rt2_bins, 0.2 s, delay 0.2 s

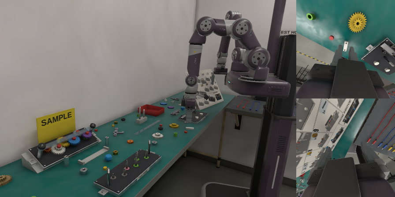R 160 -422 177, 0 0 -100, -97 -25 0, 94. L 356 193 58, 0 0 -100, 12 -99 0, 24. Base. Camera 322 1341 450, 22 -94 -24, -97 -24 4

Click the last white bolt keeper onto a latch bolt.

0 128 128 128 128 128 128 0 122 126 113 128 127 129 190 128 128 128
